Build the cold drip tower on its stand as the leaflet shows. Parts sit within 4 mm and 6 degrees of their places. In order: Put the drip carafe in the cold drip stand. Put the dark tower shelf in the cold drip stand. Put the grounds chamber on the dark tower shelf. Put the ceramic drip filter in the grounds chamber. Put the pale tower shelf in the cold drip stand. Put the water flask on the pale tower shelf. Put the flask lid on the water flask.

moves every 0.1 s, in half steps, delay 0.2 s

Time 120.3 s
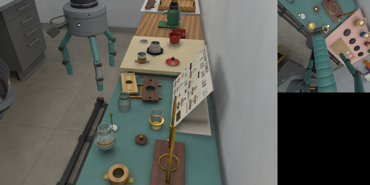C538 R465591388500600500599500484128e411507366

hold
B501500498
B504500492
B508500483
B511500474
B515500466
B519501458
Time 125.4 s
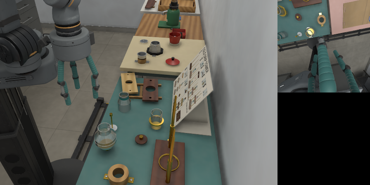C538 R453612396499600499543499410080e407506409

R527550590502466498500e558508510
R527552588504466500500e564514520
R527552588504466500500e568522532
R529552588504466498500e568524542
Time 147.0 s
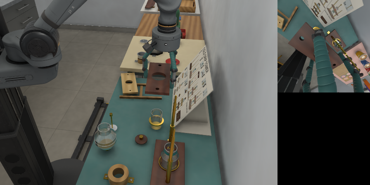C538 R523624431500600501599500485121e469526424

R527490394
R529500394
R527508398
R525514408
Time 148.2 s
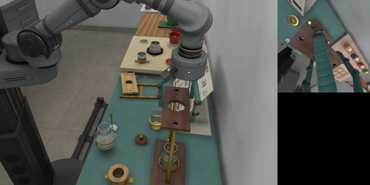C538 R532626394499600500599500484121e477537406

R498520500
R498522502502500498500
R500524502
R500526500
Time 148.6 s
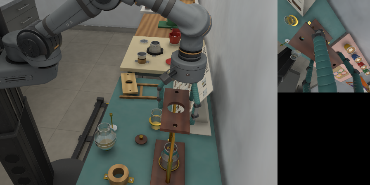C538 R532629394499600500599500483121e477538405

R500526500
R500522500
hold
R498502500
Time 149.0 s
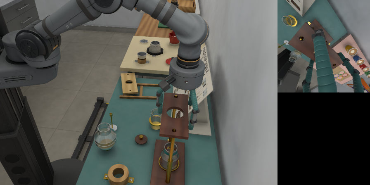C538 R532635394500600501599500483121e478540405

hold
hold
hold
R500502500
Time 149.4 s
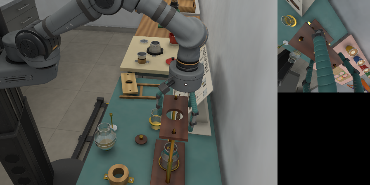C538 R532636394500600501599500483121e478540405

R500512500
R500526500
R500544500e508526494
R500558500e514536492
R500574500500500500500e516542494
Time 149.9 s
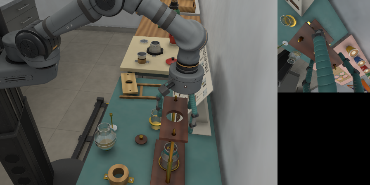C538 R532640394500600500599500483121e480543404

R500584500e520548494
R500586500e518552494
R500578500
R500558500
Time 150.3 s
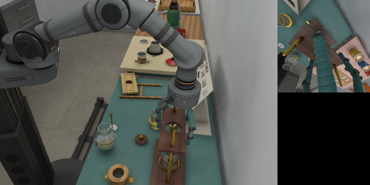C538 R532657394499600500599501483121e484553403

R500536500
R500516500
hold
hold
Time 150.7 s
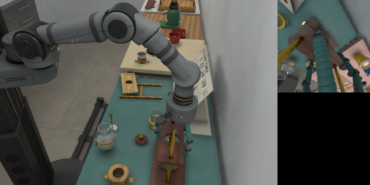C538 R532668394500600500599500483121e486559402

R500502500500500500510
hold
hold
hold
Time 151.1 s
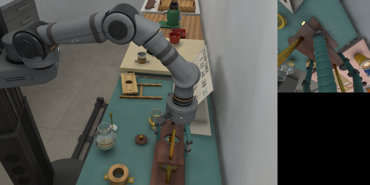C538 R532668394500600500599500483127e486560402

hold
hold
R500482500
R500462502
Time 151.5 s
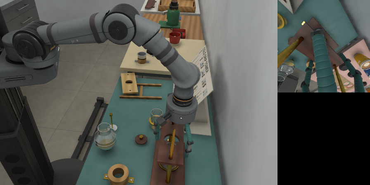C538 R532668394500600500599500483128e486559402

R498448510
R492444524
R484448552
R475458576
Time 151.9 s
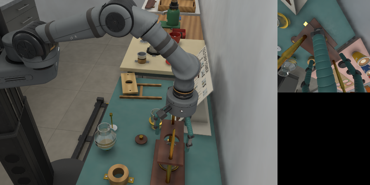C538 R532658396500600500599500483128e483552404

R461474588
R449488588500500502460
R443502586500500502460
R447510588500500502460e474484548
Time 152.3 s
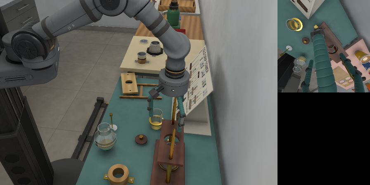C538 R524652414501600500599499483128e478541414

R461522592500498502460e486502552
R477532594502498500462e502510556
R497542592
R513548588
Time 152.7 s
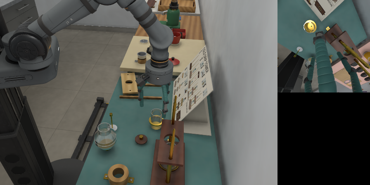C538 R515658436501600500599499483096e475540426

R519556578
R516560562
R510552538
R504540516
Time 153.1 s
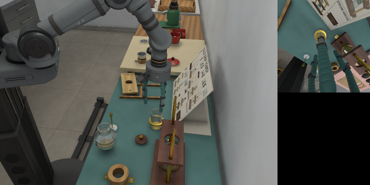C538 R518670451500600500599500484080e482549438

R502520504
R500506500
R500500500500500500500
hold
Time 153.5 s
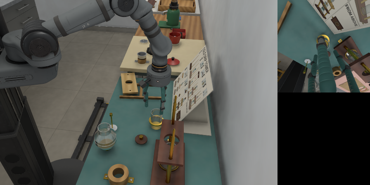C538 R518674452500600500599500484080e484553440

hold
R502516498
R502534498
R502548500
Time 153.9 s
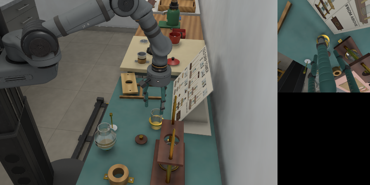C538 R519675452500600500599500484080e484554440

R502548502
R502544500
R502534498
R500520500
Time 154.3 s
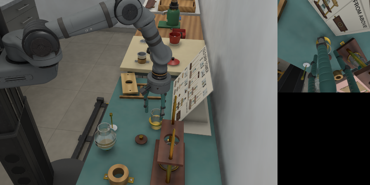C538 R519685452500600500599500484080e487562441

hold
hold
R498500500500500500466
hold
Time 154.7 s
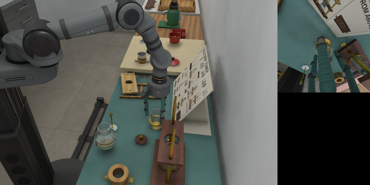C538 R519687452500600500599500484080e488564442

hold
hold
hold
hold
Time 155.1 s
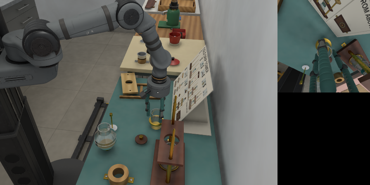C538 R519688452500600500599500484055e488565441

hold
hold
hold
hold
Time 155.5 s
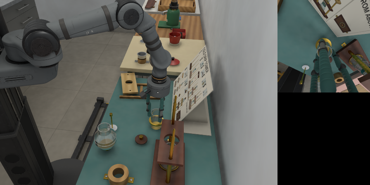C538 R519688452500600500599500484054e488565441

R500482500
R500460496
R492438482
R482424466
R474418450e462432456
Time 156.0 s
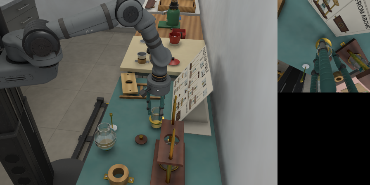C538 R519682452500600500599500484054e486558440

R470422440e454434448
R468426434
R467430430
R471432428
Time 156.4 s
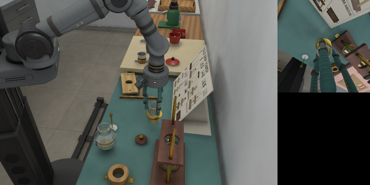C538 R512663439501600500599499484054e476543429

R479434424
R489436420
R501442416
R517450414
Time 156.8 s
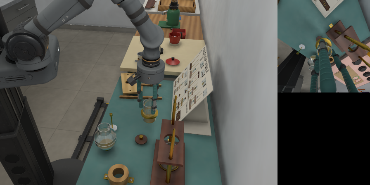C538 R508650425500600500599500484054e467532418

R531456412
R545468416
R557480424498500500500
R568500444
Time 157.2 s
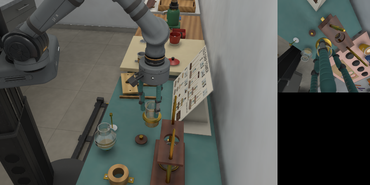C538 R514639404499600501599501483054e466530408

R568518464
R550528482
R530528492
R512516496
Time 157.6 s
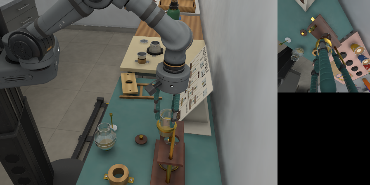C538 R525641395499600500599502484054e476539404

hold
R500500500
hold
hold
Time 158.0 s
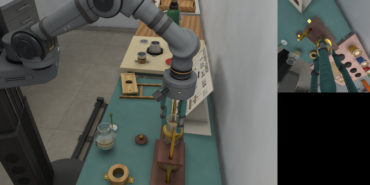C538 R528644394500600500599500484054e477541404

hold
R500506502
R500512504
R500520504
R498524502
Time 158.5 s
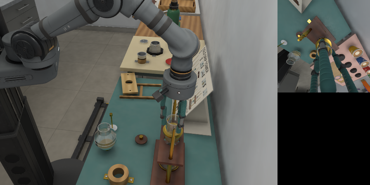C538 R528645394500600500599500483054e478542404

R498532500
R500536500
R500534500
R502524500
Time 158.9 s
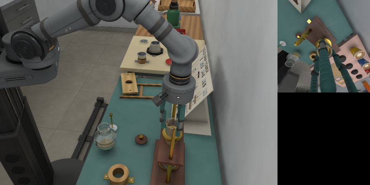C538 R528651395499600500599500484054e480546404

R500512500
hold
hold
R498500500500500500516
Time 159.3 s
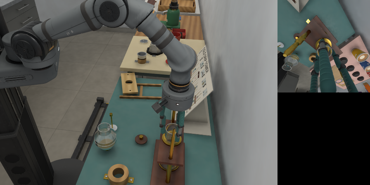C538 R528655395500600500599500484054e481548403

hold
hold
hold
hold
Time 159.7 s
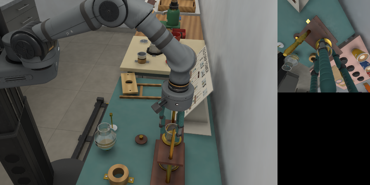C538 R528655395500600500599500484062e480547403

hold
hold
hold
R502480500
R502460500e486484500
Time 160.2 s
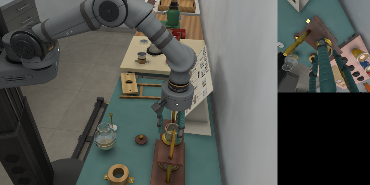C538 R528655395500600500599500484070e480548403

R500444500
R490440500
R470444504
R442458510500500502474
